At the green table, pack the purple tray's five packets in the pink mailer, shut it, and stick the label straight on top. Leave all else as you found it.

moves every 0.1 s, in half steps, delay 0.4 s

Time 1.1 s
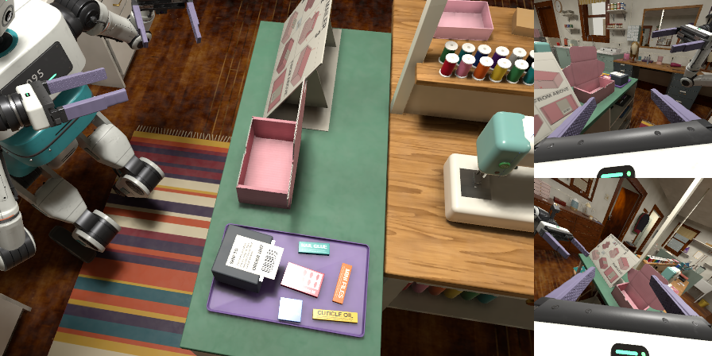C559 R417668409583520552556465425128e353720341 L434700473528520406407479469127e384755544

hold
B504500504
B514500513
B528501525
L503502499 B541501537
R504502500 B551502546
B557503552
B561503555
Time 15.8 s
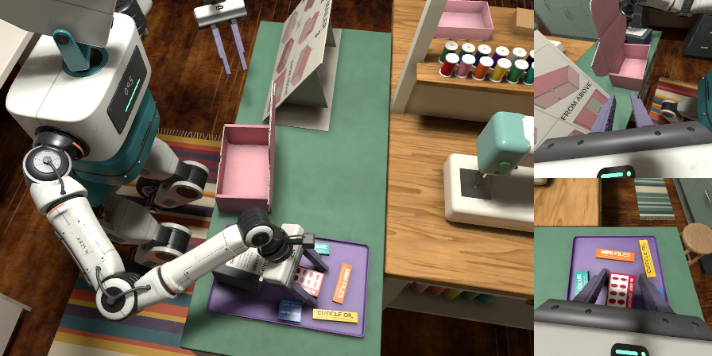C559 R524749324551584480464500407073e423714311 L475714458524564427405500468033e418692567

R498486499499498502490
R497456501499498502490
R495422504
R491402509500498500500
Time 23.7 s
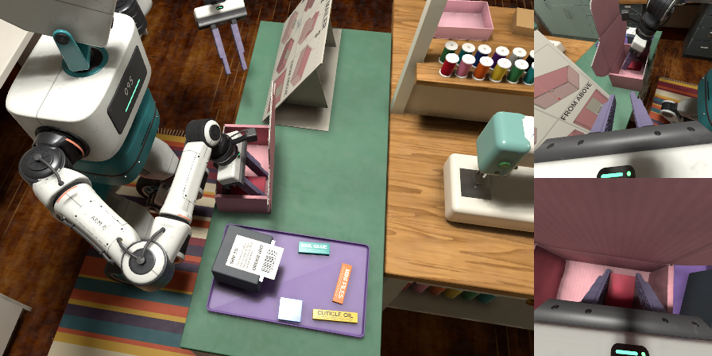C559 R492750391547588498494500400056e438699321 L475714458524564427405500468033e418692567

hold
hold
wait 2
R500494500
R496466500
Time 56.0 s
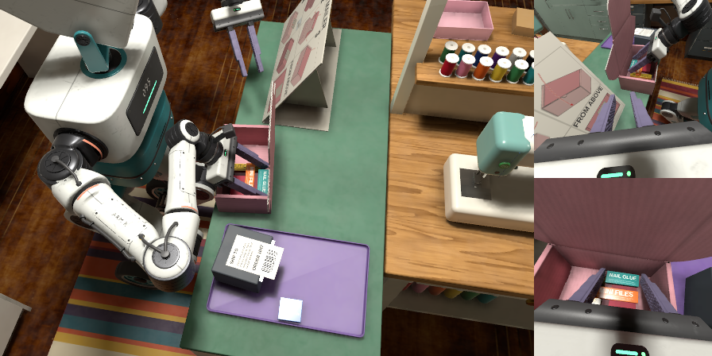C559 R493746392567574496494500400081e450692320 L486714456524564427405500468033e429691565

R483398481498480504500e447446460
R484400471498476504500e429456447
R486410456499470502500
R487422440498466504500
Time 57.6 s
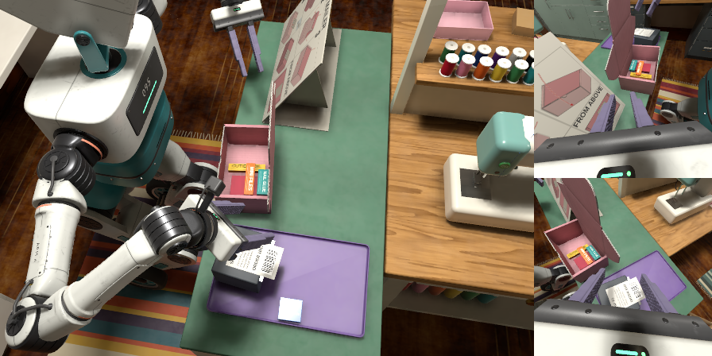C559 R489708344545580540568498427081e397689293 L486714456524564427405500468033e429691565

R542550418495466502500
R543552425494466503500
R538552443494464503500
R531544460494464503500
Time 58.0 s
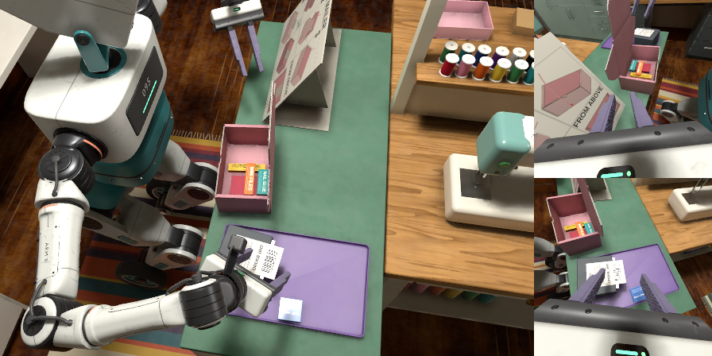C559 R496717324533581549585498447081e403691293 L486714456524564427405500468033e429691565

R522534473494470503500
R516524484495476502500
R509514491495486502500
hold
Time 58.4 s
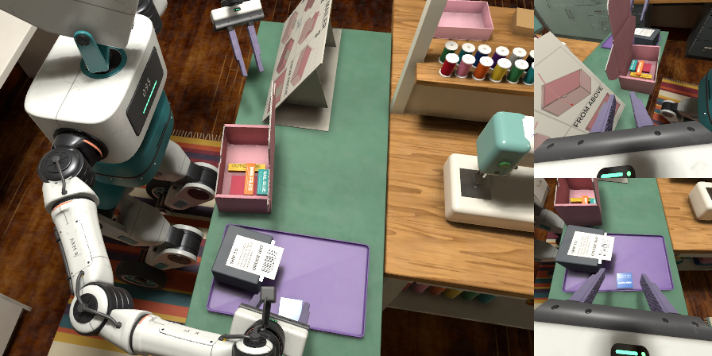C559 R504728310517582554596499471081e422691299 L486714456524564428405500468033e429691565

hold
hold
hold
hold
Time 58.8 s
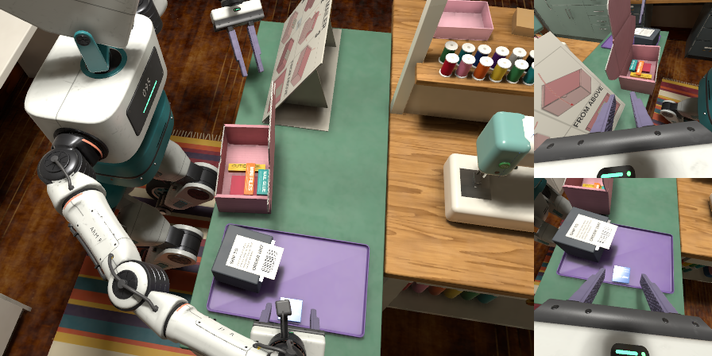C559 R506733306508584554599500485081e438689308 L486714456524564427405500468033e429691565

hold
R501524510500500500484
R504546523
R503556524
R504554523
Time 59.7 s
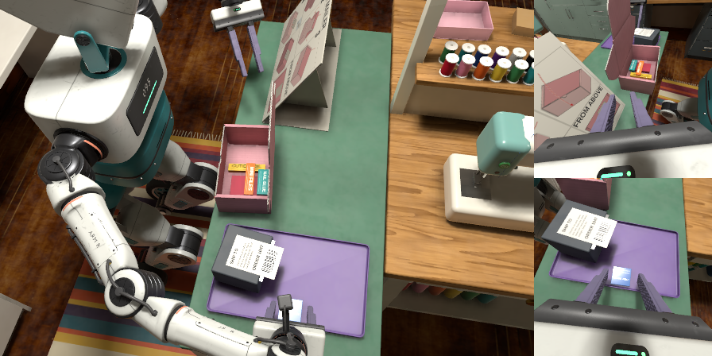C559 R507741310508584553599500485065e435694306 L486714456524564427405500468033e429691565

hold
hold
R500500500500500500460
R500500500500500500460
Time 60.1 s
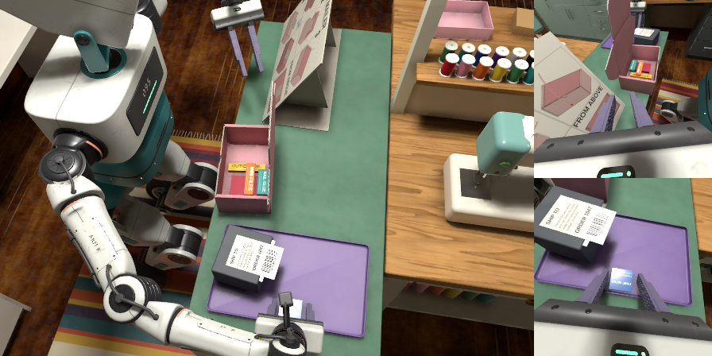C559 R508749313508584554599500485065e433698305 L486714456524564427405500468033e429691565

R500500500500500500460
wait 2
R500500500500500500460
R500500500500500500490
R500500500500500500490
R500484500500502500490
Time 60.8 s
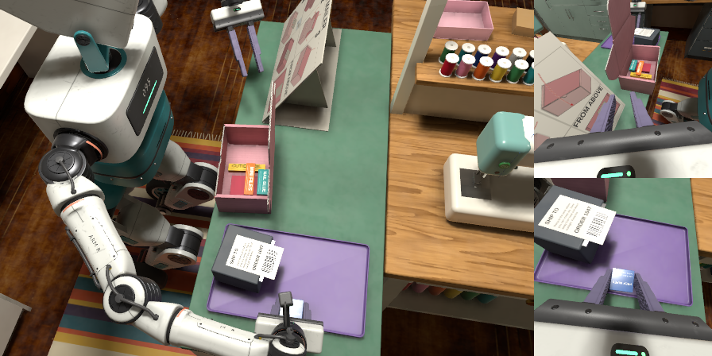C559 R508749313508584554599500485051e433698305 L486714456524564427405500468033e429691565

R499456502500506500500
R496426507500510500500
R493406517500514500500
R484404530500520500500
R471416548503524499500
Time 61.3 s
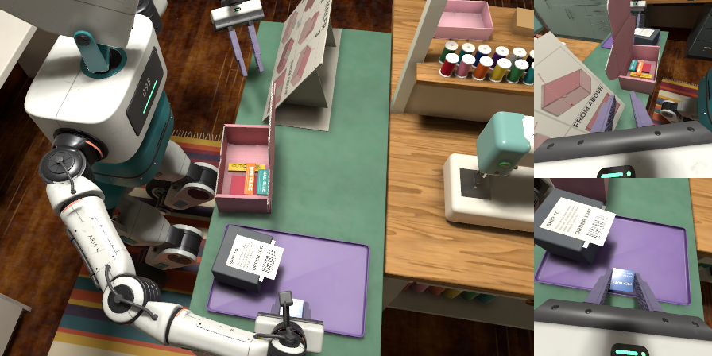C559 R508747313509584553599500484050e432698305 L486714456524564427405500468033e429691565

R457438566503524499500
R448460579502524501500
R444478586502522501500e426496478
R444492590504520500500e430494482
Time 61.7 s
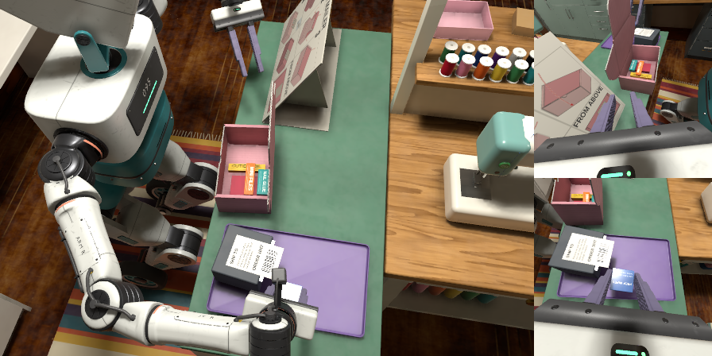C559 R505728318516585551596500471050e426692301 L486714456524564427405500468033e429691565

R448500595504520500500
R453504598502520501500
R461506600502518501500
R469510602502518501500
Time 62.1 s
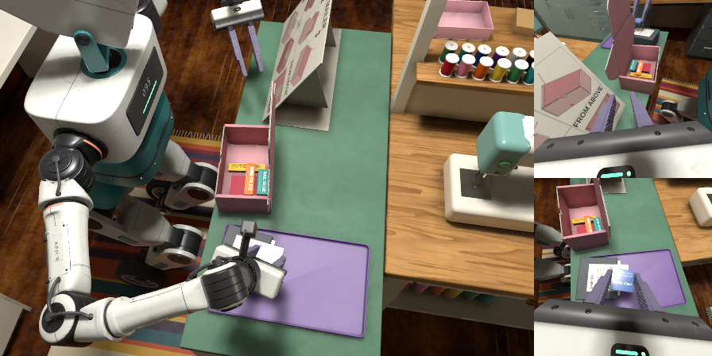C559 R494720335525585547589499454050e410691295 L486714456524564427405500468033e429691565

R480510603502518501500
R492510607502520501500
R503510607502522501500
R515508606503522499500e591486529
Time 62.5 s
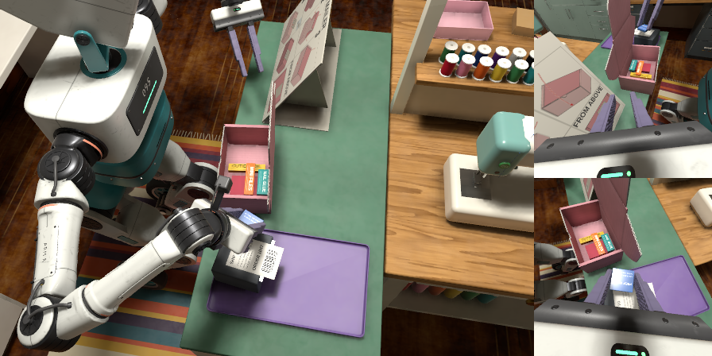C559 R484721356532584543581499441050e401691293 L486714456524564427405500468033e429691565

R518506596503522499500e596480541
R518506580500522500500e590480544
R514506553501518498500
R505502523
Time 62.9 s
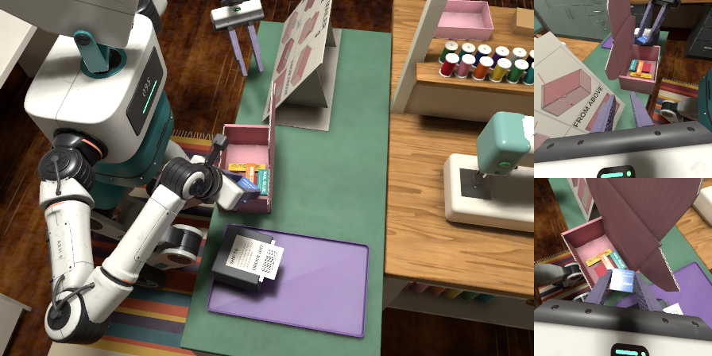C559 R484723380538584538571500429050e413690296 L486714456524564428405500468033e429691565

R500500504
hold
hold
hold
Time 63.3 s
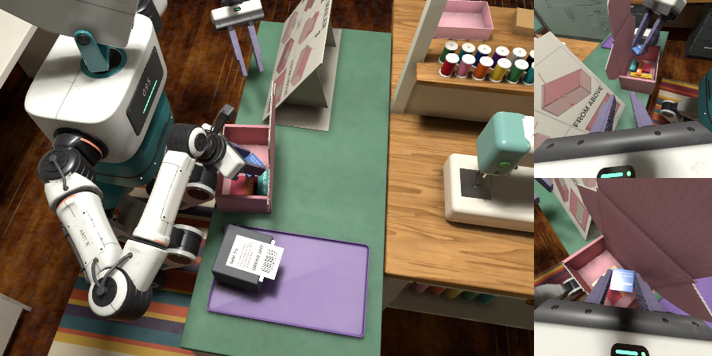C559 R487724395544584532560499420050e431686304 L486714456524564427405500468033e429691565

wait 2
R500524500
R500552500
R498570499
R497572501
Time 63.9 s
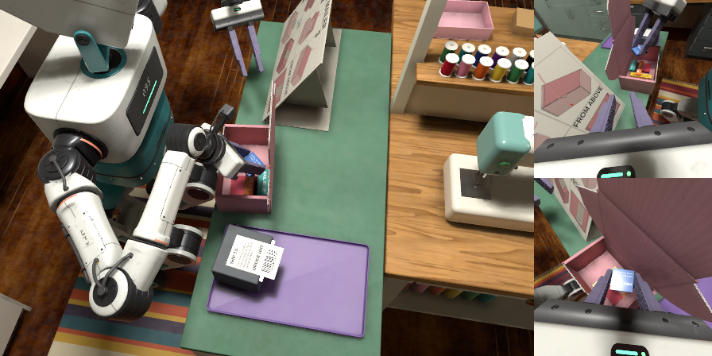C559 R487724395544584533560500420050e431686304 L486714456524564427405500468033e429691565

R497560501
R498540499
R498520499
hold
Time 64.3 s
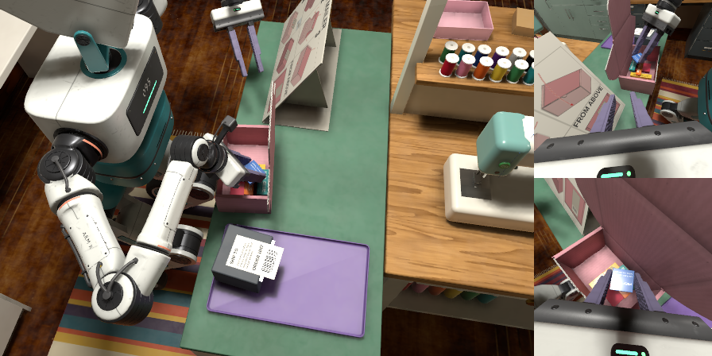C559 R487736395544584533560500420050e431691304 L486714456524564427405500468033e429691565

hold
hold
R500500500499500502510
R500500500499500502507
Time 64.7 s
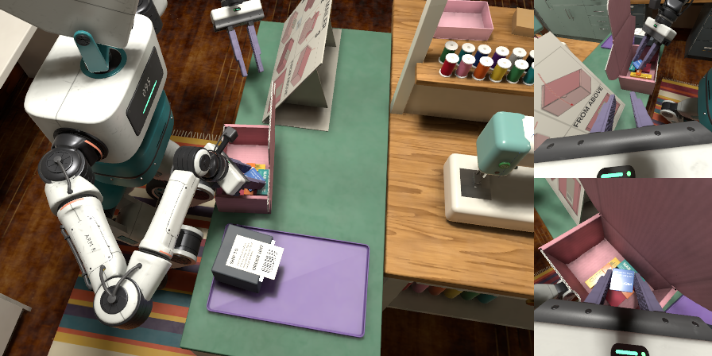C559 R486743395544584533560500420050e430696303 L486714456524564427405500468033e429691565

R502500501500500500500
hold
R500500500
hold
R496482500 L506498497504504500500
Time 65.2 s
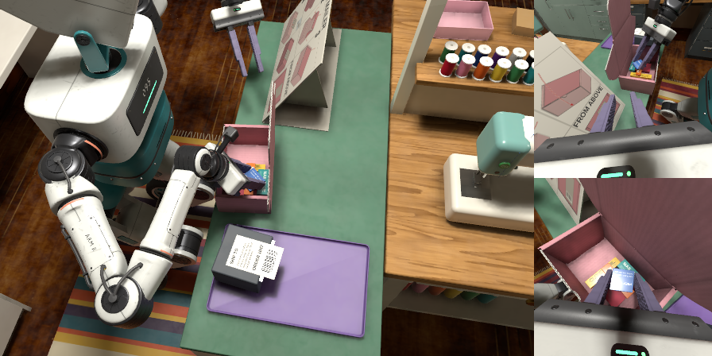C559 R486743395543584532560500420054e430696303 L486714456524564427405500468033e429691565

R491452500e498470499 L517494493511512501500e521498495
R488424500501502498500e500456500 L529490489517522502500e585484474
R484404505502506496500e506450506 L537492482523528504500e610480457
R484396509502510496500e513442514 L543494480525528504500
R486390513503514495500 L544494483524528502500
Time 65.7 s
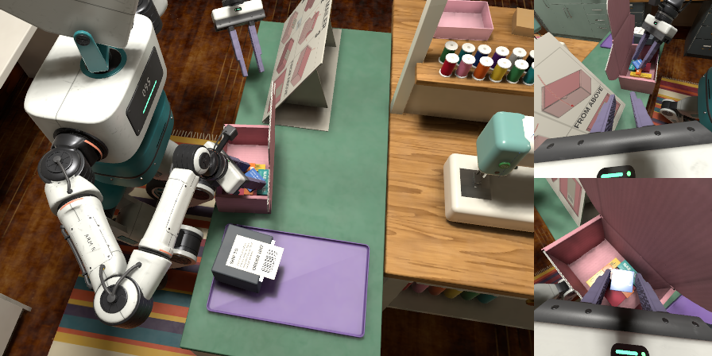C559 R486741395543584533560500420057e430695303 L487713456523566428405500470033e430691564

R493390517504516493500 L538494484522526501500
R500392516503518490500 L527496485520522502500
R509392516503520490500 L515498490515514501500
R517390514504520489500 L506500497506506501500
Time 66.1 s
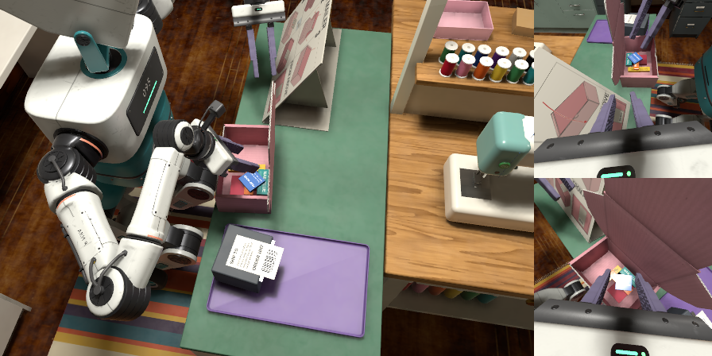C559 R483719396548582531555499417057e431684304 L495712452507577437400501490033e451687556

R530394512504522489500 L503500499
R546400512505524487500e512438545
R566420513506526485500
R586450513506528485500
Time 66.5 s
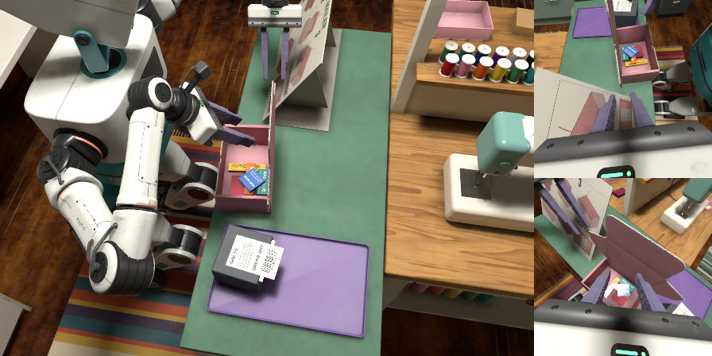C559 R483695399557578525543498410057e436670311 L500711450497585447400500505033e465682545

R597490514505526487500 L500500500
R595532513505522487500
R581556510504516489500
R566558509502510492500
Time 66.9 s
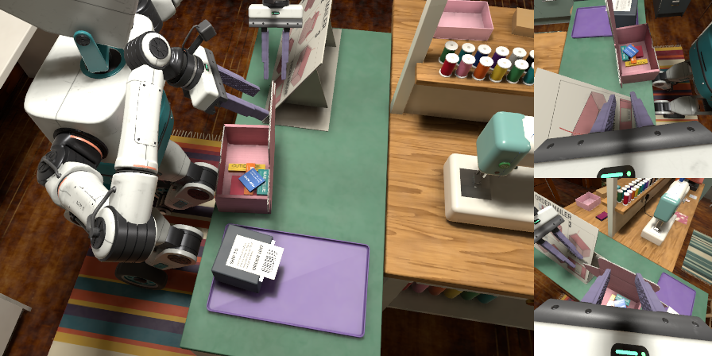C559 R495676402568571516525498403057e439657321 L501711450497585447400500505033e466682544

R542542507
R519520503501502498500
hold
R500502500
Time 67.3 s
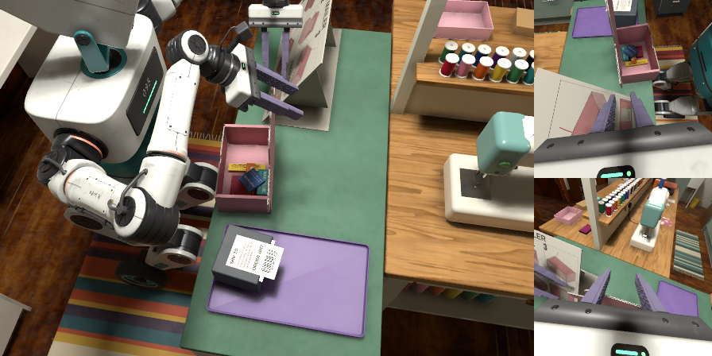C559 R514683404575565507510500401057e447659329 L501711450497585447400500505033e466682545

hold
hold
hold
L502500501
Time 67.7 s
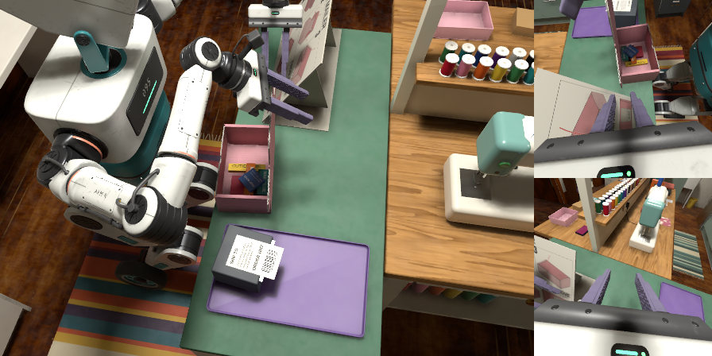C559 R518686405576565506508500400057e449661330 L501711450497585447400500505033e466682545

hold
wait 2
R482500499500500500473 L500504470
R469500499 L499506443501502498500
R476500498500502500500 L498506433
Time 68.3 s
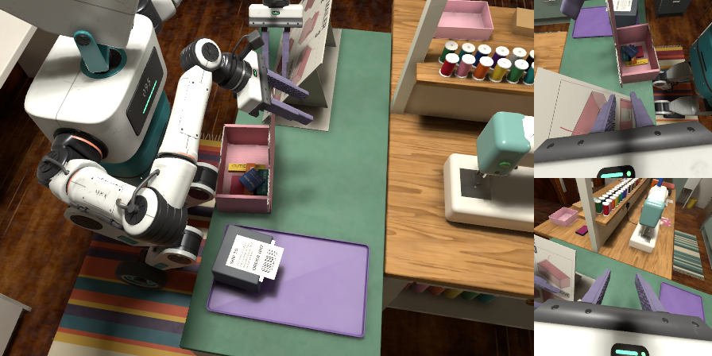C559 R518687405576564506508500400057e449661330 L501711450497585447400500505033e466682545

L499506440
L500504466
L500500488
hold
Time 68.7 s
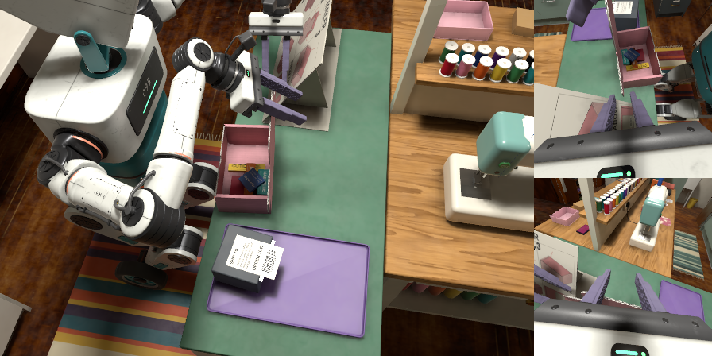C559 R514687405576564506508500400057e448661329 L501712442497585448400500506033e469681541

hold
hold
hold
L500500500499500502466
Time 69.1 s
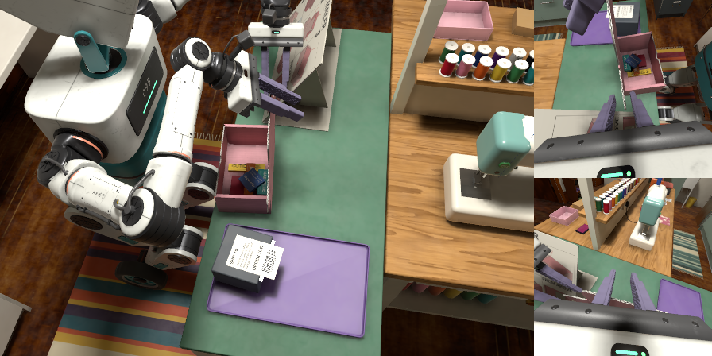C559 R513687405576565506508500400029e448661329 L500713435497585448400500506033e474680535

hold
L500500500500500500500
hold
hold
hold
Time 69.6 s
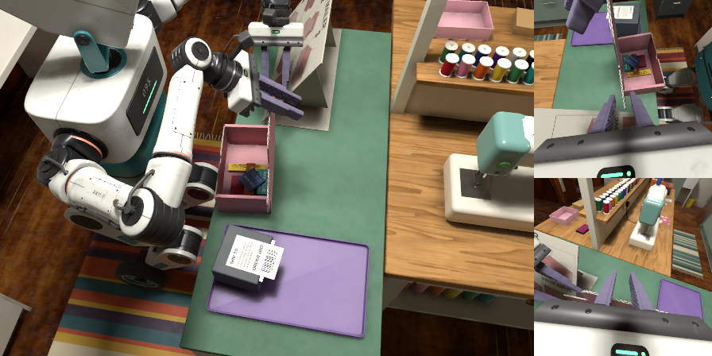C559 R513687405576565506508500400030e448661329 L500712435497585447400500506032e474681536

R484496500
R455492503
R432494504e483478493
R420504504e481478492
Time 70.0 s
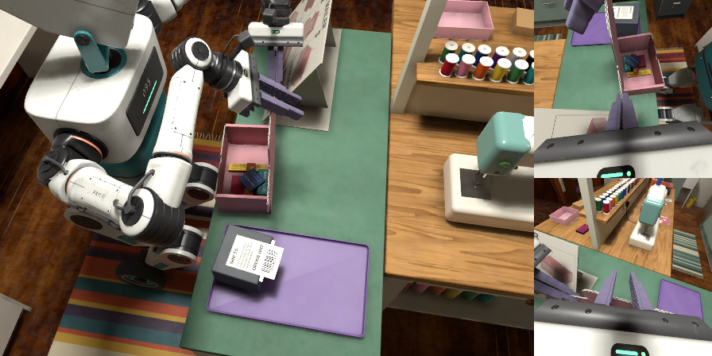C559 R513687405576565506508500400030e448661329 L500713435497585447400500506002e474681536

R417520505e487484495
R424538506
R439556503
R458572502
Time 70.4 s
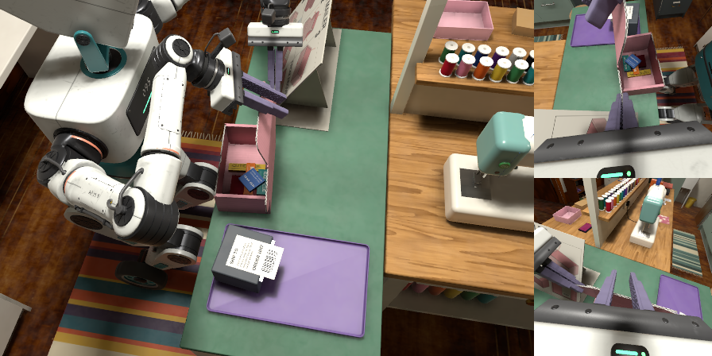C559 R503685406577564506507500400030e446658328 L500713435497585447400501507002e474681536

R479580500 L504500502
R504574500
R511556501
R507528499
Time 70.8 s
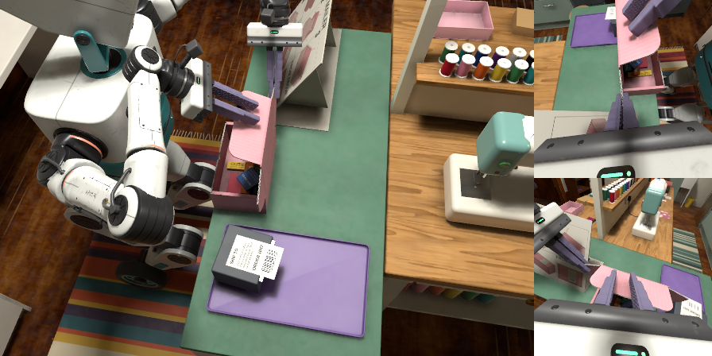C559 R488694407577563506507500400030e445656328 L500713435497585447400501507002e474681536

R500492500
R490458501
R497428501e479466497
R517410498500498500500e474468493
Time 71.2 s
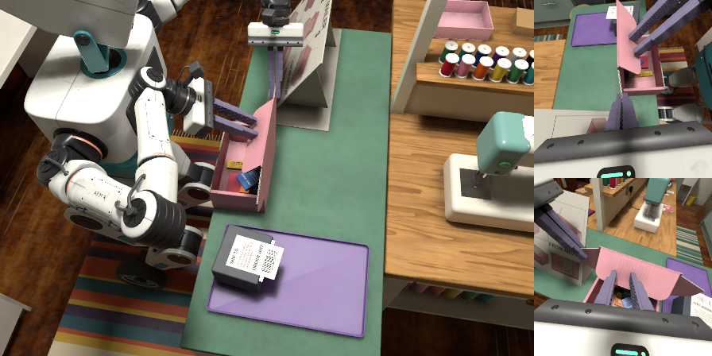C559 R488707406577564506508500400030e449662329 L500713435497585447400500506002e474681536

R526416489499490502500e472486476
R520440477496478503500
R511464463495468504500
R507480454494466506500
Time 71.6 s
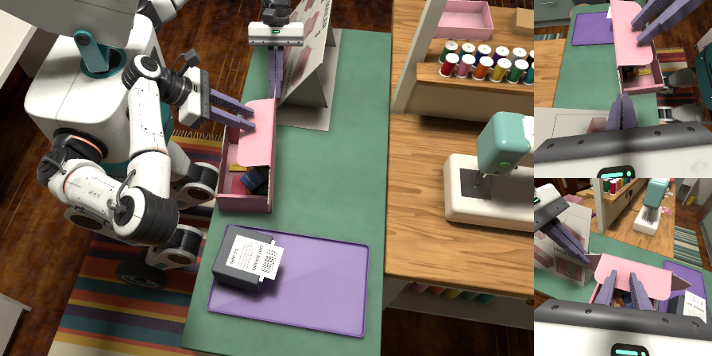C559 R487696406576565506508499400030e446658329 L500713436497585447400500506002e474681536

R507490449495466504500
R506496447495464504500
R504500443494464506500
R503504440493466505500
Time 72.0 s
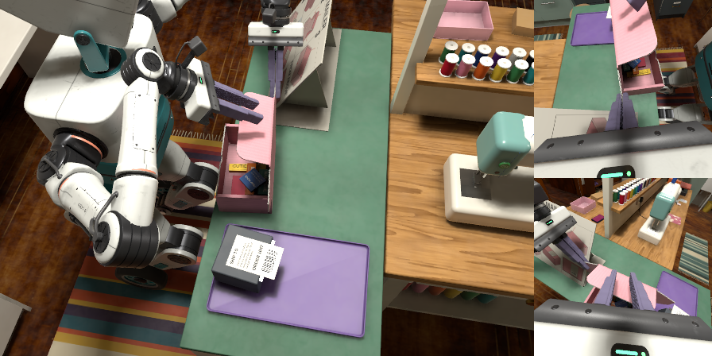C559 R491685400572567517526497403030e439660319 L500713436497585447400500506002e474681536

R504508438493466505500
R502514437494464506500
R502518437494464506500
R502524437493464505500
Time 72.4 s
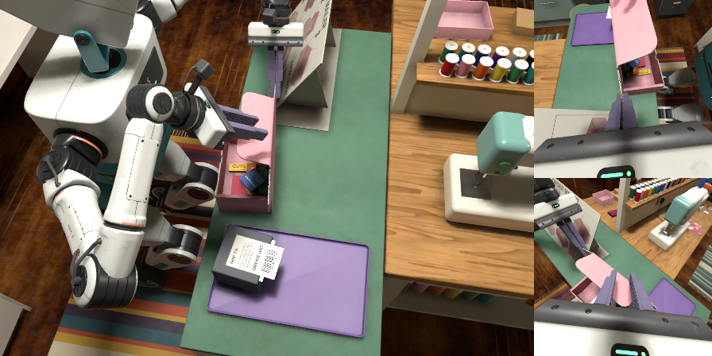C559 R492684388562571532550495414030e429671306 L500713436497585447400500506002e474681536

R502530437493466505500
R504536438493466505500
R505540441492464507500
R505546446492464507500
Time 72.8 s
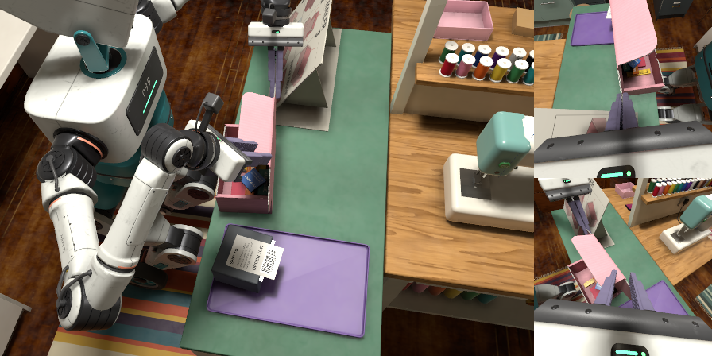C559 R492687375549575544571495430030e421680299 L500713436497585447400500506002e474681536

R505550448493466505500
R508552452493466505500
R508550461493466505500
R505546471493466505500
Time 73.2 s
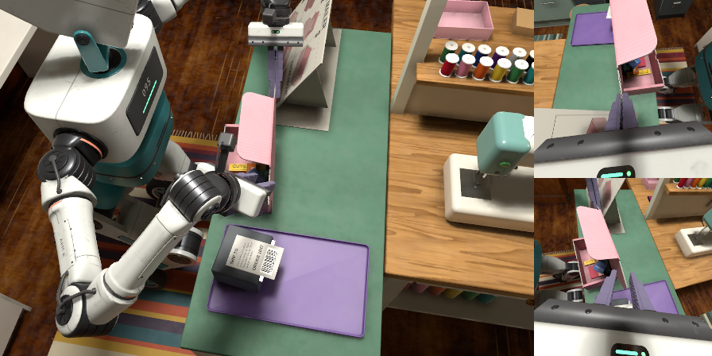C559 R493695361532579552588495452030e418686298 L500713436497585447400500506002e474681536

R504538480493468505500e533498516
R504526489493472505500
R501514494496482503500
R500506496497494501500
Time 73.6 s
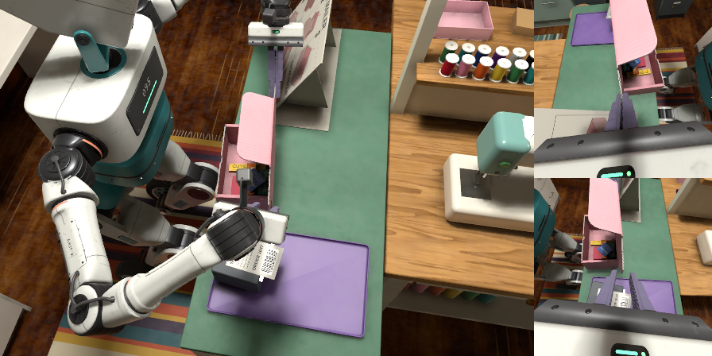C559 R495706352515582554597497477030e422689299 L500713435497585447400500506002e474681536

R501502498
hold
R500500500500500500500
R500500500
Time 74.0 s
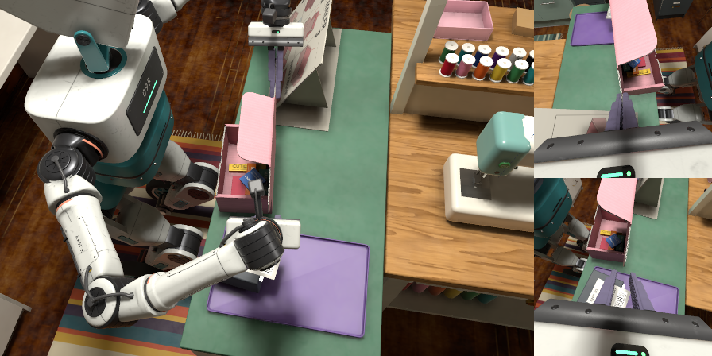C559 R495711349503584553600500494030e428689302 L500713435497585447400500506002e474681536

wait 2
R503504529
R504506555500502500500
R504506564
R503506557
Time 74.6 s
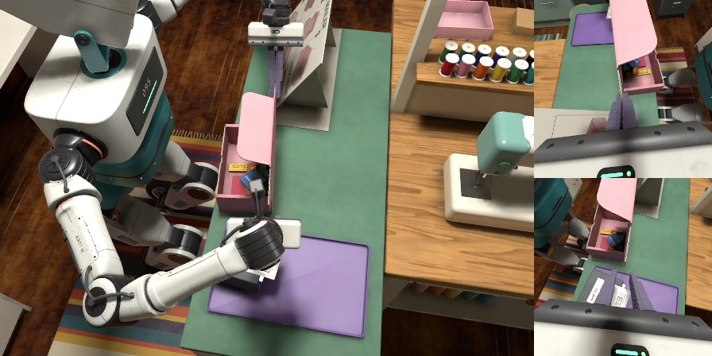C559 R495711349503585553600500494030e428689302 L500713435497585447400500506002e474681536

R501504535
R500502512
hold
hold
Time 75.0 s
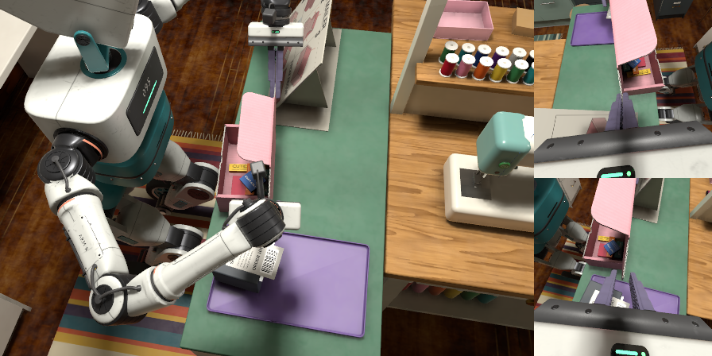C559 R496712360504585553600500493030e430690303 L500713435497585447400500506002e474681536

R500500500500500500470
hold
hold
hold
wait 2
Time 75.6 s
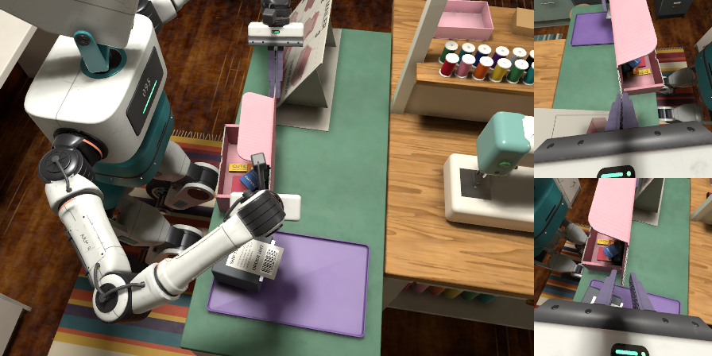C559 R496713363504585553600500493030e431690304 L500713435497585447400500506002e474681536

R500500500500502500500 L500500500500498500500
R496500500500510500500 L496500500500490500500
R492498502500520500500 L494500499500480500500
R487498502500530500500 L490500497500470500500
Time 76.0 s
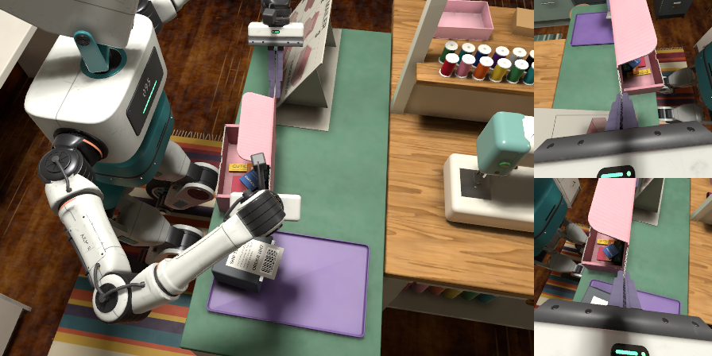C559 R496713363504585553600500493002e431690304 L500713435497585447400500506002e474681536

R486500504500534500500 L489500496500464500500
R485500506500536500500 L487500495500462500500
R487500507500538500500 L486500492500464500500e490476506
R486500508500538500500 L486500492500464500500e495474497
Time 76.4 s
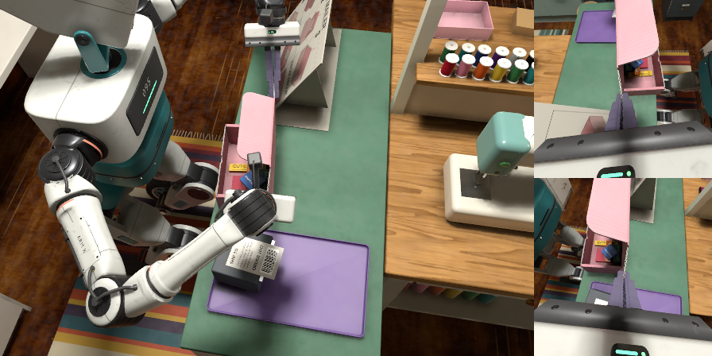C559 R495713363510585552598500482002e429691302 L499713435502585447400500495002e473680537

R486498508499536502500 L486500492499462502500
R487498511501536503500 L486500492499462502500
R490500510502536501500 L487500491500464500500
R488500509500536500500 L486500488502464501500
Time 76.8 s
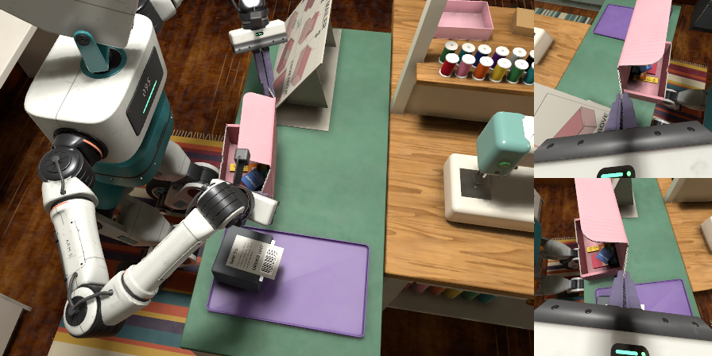C559 R492713364524585547589499455002e420691298 L497713435518585450405501468002e470677539

R489500512500538500500e489486496 L486500488500464500500
R491500513500538500500 L488500489500464500500
R491500513500536500500 L489500487499464502500
R492500514501536503500 L490500485501464503500
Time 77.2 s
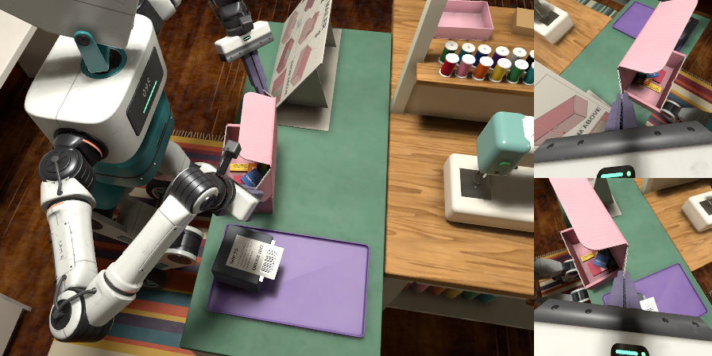C559 R489713366536585539574500432002e414690296 L494713433531585457418500442002e470672537

R492500514502536501500 L492500486500464500500
R494500515500536500500 L492500486500464500500
R494500515500536500500 L492500486499464502500e506460439
R496500516500536500500 L494500485499464502500e502460437
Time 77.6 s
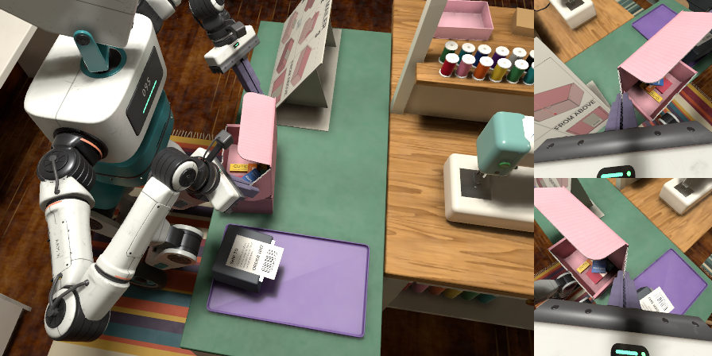C559 R487713369546585527551500414002e414687296 L491713431542585467438500422002e474664529

R496500516500536500500 L494500485500464500500
R499500515500536500500 L495500484500464500500
R499500515500534500500 L497502485499466502500
R500500513500530500500e538472530 L498500487499470502500
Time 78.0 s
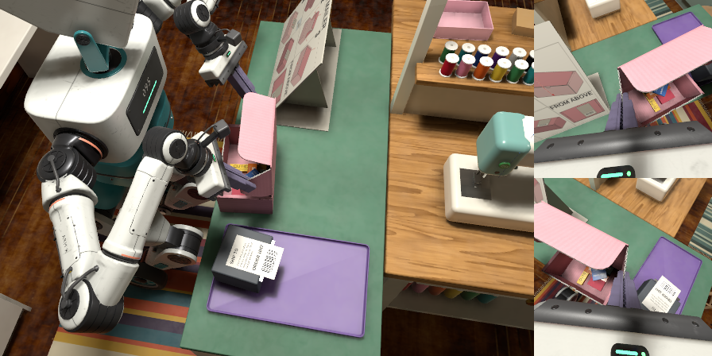C559 R486713372551585513525500403002e420683299 L490712428549585480462500407002e476656516

R500500512500524500500 L497500489500478500500
R499500506500512500500 L498500495500488500500
L499500497
R500500500500500500500
